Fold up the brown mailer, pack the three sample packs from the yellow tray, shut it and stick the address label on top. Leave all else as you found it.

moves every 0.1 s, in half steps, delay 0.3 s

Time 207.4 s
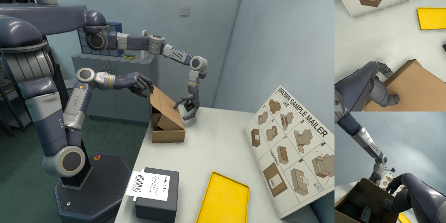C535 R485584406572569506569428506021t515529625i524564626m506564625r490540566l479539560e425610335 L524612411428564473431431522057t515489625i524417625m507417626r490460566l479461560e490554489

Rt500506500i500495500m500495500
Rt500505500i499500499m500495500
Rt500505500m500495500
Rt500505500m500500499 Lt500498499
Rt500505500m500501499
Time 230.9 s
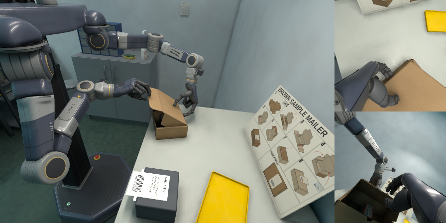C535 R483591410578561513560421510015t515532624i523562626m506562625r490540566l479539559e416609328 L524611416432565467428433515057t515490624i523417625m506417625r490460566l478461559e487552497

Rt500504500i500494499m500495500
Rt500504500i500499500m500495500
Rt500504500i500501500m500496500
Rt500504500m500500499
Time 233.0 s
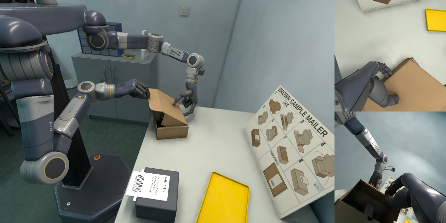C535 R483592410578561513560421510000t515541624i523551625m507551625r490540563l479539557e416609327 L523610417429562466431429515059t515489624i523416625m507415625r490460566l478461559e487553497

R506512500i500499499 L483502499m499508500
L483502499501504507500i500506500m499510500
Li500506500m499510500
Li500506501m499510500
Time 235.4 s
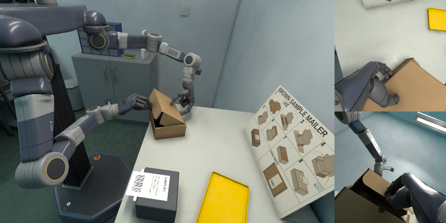C535 R487606411590539518539408508000t515542623i523550625m506550624r490540563l478540557e419604322 L520611418431562463430430512056t515490624i524417625m506421624r490460566l478461559e486554501

Rt502515494i498494497m499493496 Lm500499501
R506504500500500506500t502516494i498493497 L493502501500498494500m500499500e498492507
R514510501497496515500t502517493i498492497m499492496r500500499l500500499 L488504505503490485500m500499500e491484523
R514510501494496518500t501509497i499496498m499496498r500500497l500500498e492498494 L485504507505486478500m500499500e486478533
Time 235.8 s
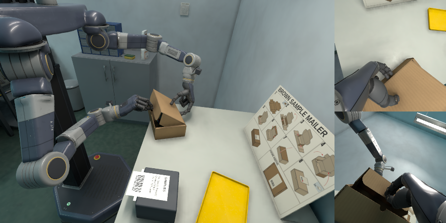C535 R487607411590539518538408508000t515543623i523550625m507549625r490541562l479540556e419604322 L520611418431562463430430512056t515490624i524417625m507420625r490460566l478461559e485554501

R506504500496498514500t500501499i501501500m499500500 L483506504505488472500m500498500
R497500500498500510500r500501498l500501498 L482510500507488468500t499500500
R493496498498500507500l500501500 L480510496508488467500
R495496497500500506500r500501501l500500501 L482512494506490474500
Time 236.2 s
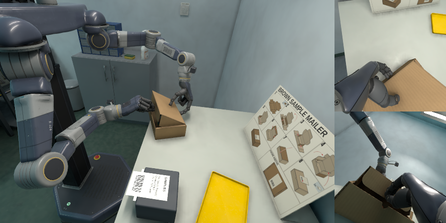C535 R489609411586548518547412511000t515542624i523548624m506549625r490541560l479540554e419603321 L519611420442571460421439505057t516490624i524417625m507419625r490460566l478461559e484550506

L486512493504496486500t498499501
Rr500500501 L489512493t499499501
L490512495500500497500
Ri501504502
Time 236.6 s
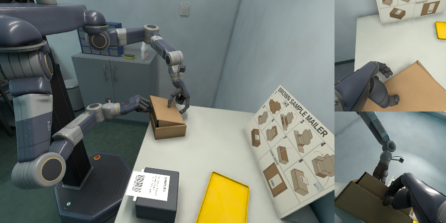C535 R487610411583553518552415512000t514540624i523547623m505547624r490542559l478541554e418603321 L518612420461583460411455496057t515489624i524417625m507417625r490460566l478461559e481544510

Rt500504499r500500501
R496492495500500500500 L490514495504498492500
R479484491500500506500m500503501 L490516495506494479500e502482496
R465478490498500510500 L490514495506490474500e504474492
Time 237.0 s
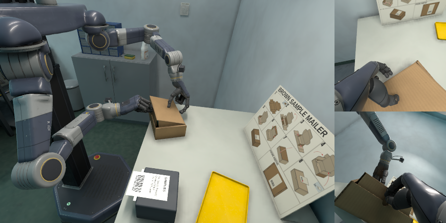C535 R487610411583553518552415512000t514539624i523546623m505547624r490542560l478540554e418603321 L518612420461583460410456496057t515489624i524417625m507417625r490460566l478461559e481544510

R458474491498500510500e514484488 L493508495505490475500
R459472492496500511500m500499500e533482490 L493506495505492478500t501499500
R462470493496500514500e536484496 L495508497503494482500t502498500
R472476495499500511500e523490499 L497506497501496486500
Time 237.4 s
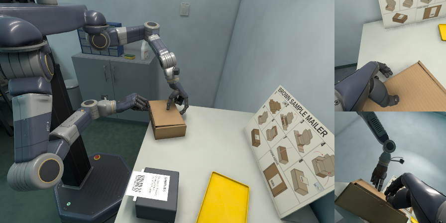C535 R482606409580557518556418513000t514542624i524551625m505551625r490542561l478540554e417602319 L518614419473588461406467491058t513490625i524417625m507417625r490460566l478461559e482541509

R486488496500500506500e508496501 Lt503496500
Ri500499499
Lt503495500
Lt503494501
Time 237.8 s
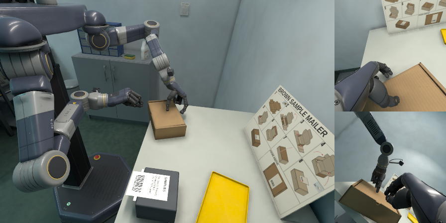C535 R475601408575564517563423514000t514542624i524551625m505550625r490542561l478540554e424598317 L518614419484591462403478487060t514492624i524417625m507417625r490460566l478461559e482539508

Ri499499500 Lt503493501
Rm500499499
R499498498t499503499 Lt503493500
Lt503492500
Ri500498500
Lt504492500
Rm501498500 Lt504491500
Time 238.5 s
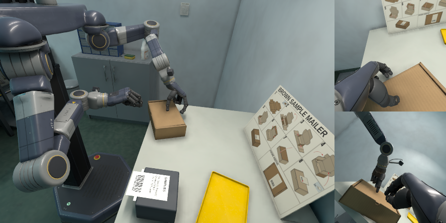C535 R475601408575564517563423514000t514542623i524551625m505550625r490542561l478540554e424598317 L518614419484591462403478487059t514492625i524417625m507417625r490460566l478461559e482539508

R500504503500502497500 L499506496t504495500i500497500m500496500
R497522524500508494500i499499499e508530538 L505490496
R493542545501512489500e518550571 L509474498502500496500t504496500
R491550557501514486500m499499499e520552583 L512460505504504492500t500502500i500499500
R488552557501514486500e513544583 L513458512505508488500t498505500
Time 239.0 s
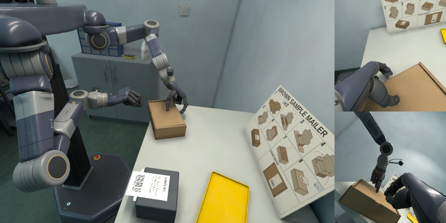C535 R475601408575564516562423514000t514542624i524550625m506550625r490542561l478540554e424599318 L518614419484591462403478487060t515491625i524416625m507416625r490460566l478461559e482539508

R495548546501512489500e496534566 L517460520507512481500t497505500
R504544533501508492500 L519466523509518477500
R514536520502504496500 L522468523509520474500
R520530512 L524468525511520473500
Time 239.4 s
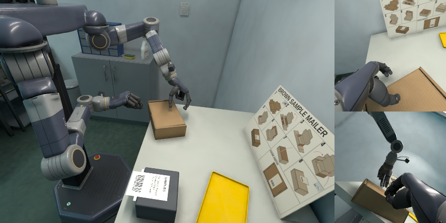C535 R474611419582556509556417507000t514542624i523550625m506550625r490542561l478540554e427609334 L521607420488593465402483489061t517490625i524414625m507414625r490460566l478461559e481535509

R525522508500502500500 L521468524511522473500e479492525
R525514508 L519470526511520475500e479508531
R523506512500504500500 L511480517507512484500
R525500511
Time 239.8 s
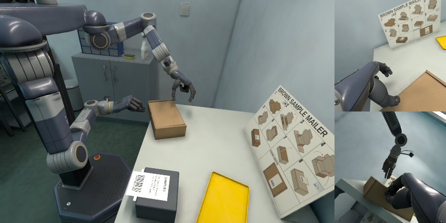C535 R477620424585553506553415504000t514542624i523550625m506550625r490542561l478540554e424613341 L526600426501596473400502503064t515492625i524414625m507414625r490460566l478461559e477530513

R525498511500504500500
R526498509502506499500
R526498512502506499500
R526498512500504500500
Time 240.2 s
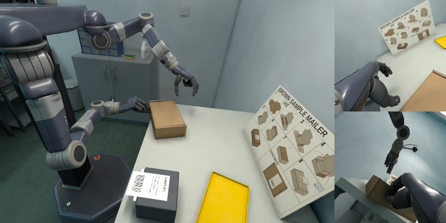C535 R483622427585553504553415503000t514542624i523550625m506550625r490542561l478540554e421616345 L530596430511597477402514513064t515492625i524414625m507413625r490460566l478461559e474530518

R525498511500504500500
R521496509502504499500
R497480505500504500500
R473462496500504500500
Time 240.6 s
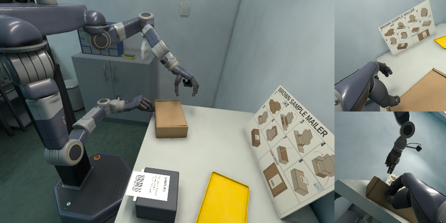C535 R489621429585553500553415500000t514542624i523550625m506550625r490542561l478540554e414619352 L530596430511597477402514513064t515492625i524414625m507413625r490460566l478461559e474530517

R471448475501504504500
R481444450501504510500
R491442431500504513500e541480447
R498442420500506516500
